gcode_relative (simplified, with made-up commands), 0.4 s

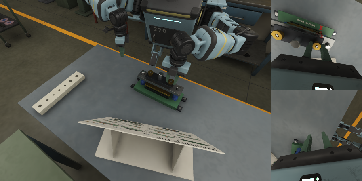R 446 -190 132, 0 0 -100, -94 -33 0, 33. L 576 143 144, 0 -1 -100, 9 100 -1, 27. Base. Camera 1053 163 650, -56 -25 -79, -39 92 -2

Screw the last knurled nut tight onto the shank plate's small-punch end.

T2 G91 G1 X-0.4 Y0.7 Z0.0 A0.1 B-0.1 C-3.4 S0.0
